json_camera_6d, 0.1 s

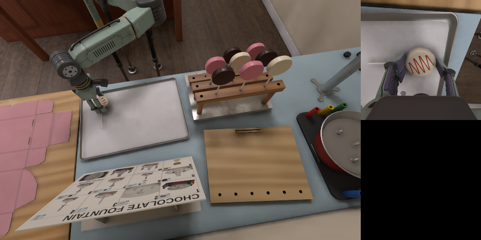R -355 -78 780, 4 39 92, -20 -90 39, 66. Base. Camera 694, -4 -40 -92
{"arm": {"position": [-0.355, -0.078, 0.780], "rotation": [-0.980, 0.196, -0.046, -0.198, -0.899, 0.391], "gripper": 0.066}, "base": [0.000, 0.000, 0.000]}

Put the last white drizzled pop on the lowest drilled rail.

{"arm": {"position": [-0.355, -0.081, 0.774], "rotation": [-0.980, 0.196, -0.047, -0.198, -0.896, 0.399], "gripper": 0.063}, "base": [0.000, 0.000, 0.000]}
